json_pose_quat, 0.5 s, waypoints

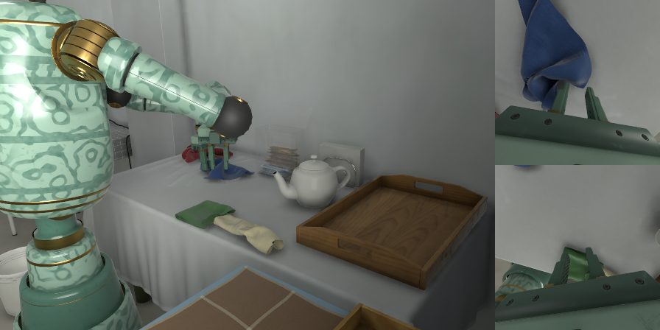R 433 -184 120, 0 1 -100, 56 -83 -1, 31. L 556 16 48, 1 0 -100, -99 -16 -1, 31. Base. Camera -338 -1048 495, 68 66 -31, 68 -73 -5
{"right": {"position": [0.433, -0.184, 0.120], "rotation": [0.005, -0.955, -0.296, 0.001], "gripper": 0.031}, "left": {"position": [0.556, 0.016, 0.048], "rotation": [0.003, -0.761, 0.649, -0.004], "gripper": 0.031}, "base": [0.000, 0.000, 0.000]}

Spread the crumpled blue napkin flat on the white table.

{"left": {"position": [0.558, 0.015, 0.014], "rotation": [0.001, -0.742, 0.671, -0.002]}}
